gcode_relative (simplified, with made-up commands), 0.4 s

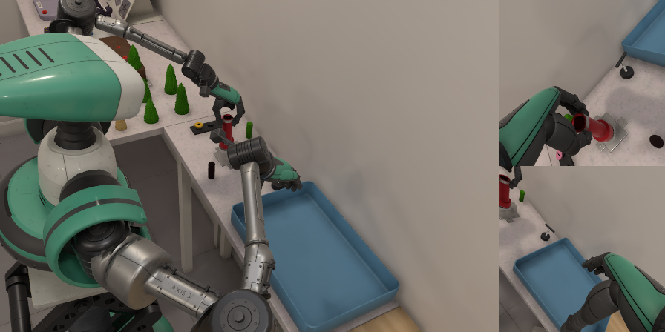R 418 -117 265, 0 0 -100, 92 40 0, 96, tips 15 -12 123, 21 106 124, 4 106 125, -13 107 122, -28 104 102. L 493 311 153, -1 0 -100, -98 21 1, 23, tips 14 -27 124, 24 -65 125, 6 -66 124, -10 -42 56, -22 -42 51. Base. Camera 8 -799 1057, 34 66 -67, 91 -40 7

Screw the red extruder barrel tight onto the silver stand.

T2 G91 G1 X0.8 Y0.1 Z0.4 A-0.2 B-0.1 C-31.2 S8.5
